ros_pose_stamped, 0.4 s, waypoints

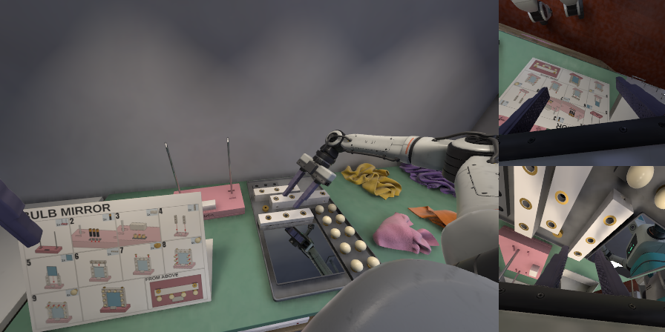R 426 -466 109, 16 55 -82, -99 13 -11, 51. L 413 153 380, 0 0 -100, 0 100 0, 128. Base. Head -37 33. Camera 141 -54 567, 67 -50 -55, -60 -80 0
right_pose: {position: {x: 0.4260, y: -0.4665, z: 0.1095}, orientation: {x: -0.642, y: 0.706, z: 0.155, w: 0.255}}
right_gripper: {position: 0.0513}
left_pose: {position: {x: 0.4126, y: 0.1533, z: 0.3799}, orientation: {x: 0.001, y: -1.000, z: 0.001, w: 0.000}}
left_gripper: {position: 0.1280}
base: {forward: 0.0000, left: 0.0000, turn_left: 0.000}
head: {pan: -0.647, tilt: 0.577}

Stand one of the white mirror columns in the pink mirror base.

right_pose: {position: {x: 0.4018, y: -0.4671, z: 0.0713}, orientation: {x: -0.480, y: 0.791, z: 0.194, w: 0.326}}
left_pose: {position: {x: 0.4126, y: 0.1534, z: 0.3799}, orientation: {x: 0.001, y: -1.000, z: 0.001, w: 0.000}}
base: {forward: -0.0001, left: 0.0000, turn_left: 0.000}
head: {pan: -0.645, tilt: 0.577}
